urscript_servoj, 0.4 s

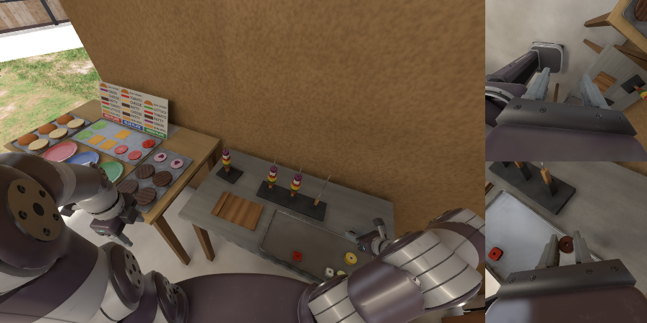R joints 65 48 43 80 86 44 12, 360 -460 101, 66 23 -72, 35 -94 2, 29. L joints 33 2 -14 148 0 44 -129, 244 309 382, 0 0 -100, 100 -9 0, 60. Torso joints 832. Base. Camera 20 -1 908, 68 1 -73, 1 -100 0
servoj([1.1261, 0.8437, 0.7428, 1.3879, 1.5053, 0.7661, 0.2104]) # right
rq_move(176) # right
servoj([0.5838, 0.0384, -0.2401, 2.5756, -0.0018, 0.7706, -2.2458]) # left
rq_move(92) # left
set_torso([0.832])
set_base([0.000, 0.000, 0.0000])

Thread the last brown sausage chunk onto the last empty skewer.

servoj([0.9860, 0.6156, 0.6988, 1.5557, 1.4963, 0.7611, 0.3687]) # right
rq_move(188) # right
servoj([0.5851, 0.0384, -0.2402, 2.5753, -0.0003, 0.7713, -2.2480]) # left
set_base([0.000, 0.000, 0.0004])
